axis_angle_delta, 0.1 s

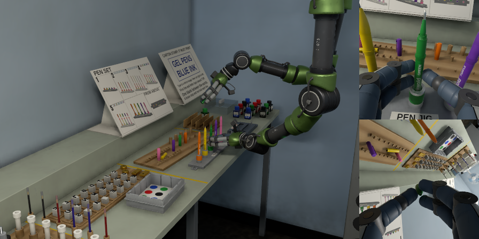R 547 46 1098, 29 78 -56, -72 56 41, 1, tips 0 -10 145, 12 8 147, -12 7 146. L 508 47 924, 98 -1 -18, -1 -100 0, 7, tips 0 12 145, 12 -12 146, -12 -13 146. Base. Camera -114 1621 1545, 42 -86 -30, -90 -44 0

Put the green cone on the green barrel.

right position: -2.3 0.3 -1.6; rotation: -0.67 -0.25 0.70 35.7; gripper: 0.0; thumb: 0.0 0.2 -0.1; index: 0.0 -0.3 -0.1; middle: 0.0 0.0 0.0
left position: 0.0 0.0 0.0; gripper: 0.0; thumb: 0.0 -0.2 -0.1; index: 0.0 0.2 -0.1; middle: 0.0 0.1 0.0
base: 0.0 0.0 0.0
